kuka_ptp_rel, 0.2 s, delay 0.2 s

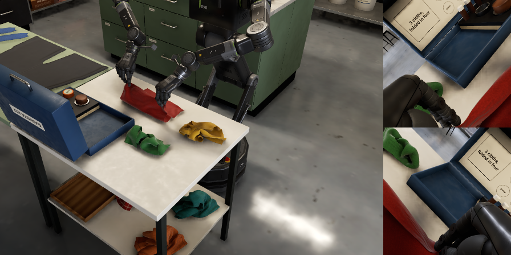R joints 83 41 -109 100 30 -44 77, 543 -137 93, 15 4 -99, 95 25 16, 0, tips 14 48 123, 24 51 126, 5 37 120, -10 44 55, -22 42 51. L joints 85 33 -111 91 35 -37 72, 571 91 93, 16 -6 -99, -92 36 -17, 0, tips 14 -36 125, 24 -47 125, 7 -50 127, -10 -43 56, -22 -42 51. Torso joints 350. Base. Camera 1643 998 1044, -65 -45 -61, -59 81 3

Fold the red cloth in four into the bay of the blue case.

R: PTP_REL {A1 -3.65, A2 1.93, A3 1.00, A4 4.44, A5 -8.05, A6 -2.83, A7 4.00}
R: SET_thumb({thumb_x -0.4, thumb_y -0.1, thumb_z 0.3})
L: PTP_REL {A1 -3.58, A2 2.92, A3 1.49, A4 5.07, A5 -8.95, A6 -2.37, A7 5.06}
SET_torso({t1 1.2})
